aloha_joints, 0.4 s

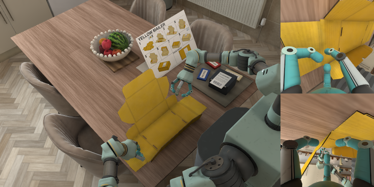R joints 64 36 -77 61 -85 84 -5, 556 -161 55, -12 69 -71, -98 5 21, 47, tips 0 -32 133, 27 16 132, -28 16 133. L joints 51 57 -70 97 -102 67 -50, 463 226 30, 5 -57 -82, 50 -70 51, 10, tips 0 -1 146, 17 -10 109, -16 -10 108. Torso joints 361. Base. Camera -47 526 1127, 54 -38 -75, -66 -75 -9
[0.886, 0.993, -1.228, 1.698, -1.772, 1.163, -0.865, 0.07, 0.000, -0.001, 0.146, 0.017, -0.010, 0.109, -0.016, -0.010, 0.108, 1.112, 0.635, -1.337, 1.070, -1.491, 1.468, -0.094, 0.33, 0.000, -0.032, 0.133, 0.027, 0.016, 0.132, -0.028, 0.016, 0.133, 0.361, 0.000, 0.000, 0.000]

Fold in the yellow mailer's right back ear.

[0.920, 0.956, -1.232, 1.715, -1.918, 1.246, -0.214, 0.07, 0.000, -0.001, 0.146, 0.016, -0.010, 0.108, -0.016, -0.010, 0.108, 1.128, 0.621, -1.365, 1.057, -1.520, 1.478, -0.083, 0.34, 0.000, -0.032, 0.132, 0.027, 0.016, 0.132, -0.028, 0.016, 0.133, 0.361, 0.000, 0.000, 0.000]
